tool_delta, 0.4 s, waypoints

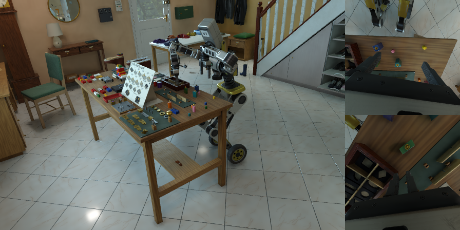R -16 721 2034, 6 99 -9, -2 -9 -100, 20. L 210 638 1933, 0 100 0, 38 0 -93, 110. Base. Camera 1609, -4 45 89, 100 8 0

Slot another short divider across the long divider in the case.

R508597508491510565500 L500500500500500500500 B500500500
